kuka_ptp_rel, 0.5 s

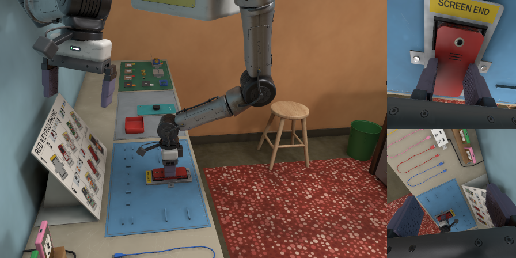R joints 73 -11 -74 70 -125 100 41, 527 168 517, 19 -3 -98, 52 -84 13, 94. L joints -19 5 -51 80 -13 -65 11, 86 2 35, 0 0 -100, -70 -71 0, 40. Torso joints 679. Base. Camera 879 695 771, -71 -52 -48, -60 80 2

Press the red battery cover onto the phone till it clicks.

R: PTP_REL {A1 0.05, A2 0.12, A3 0.04, A4 0.19, A5 0.06, A6 0.15, A7 0.02}
L: PTP_REL {A1 0.79, A2 -0.83, A3 0.09, A4 -3.35, A5 -0.07, A6 2.24, A7 0.37}
SET_torso({t1 -1.0})
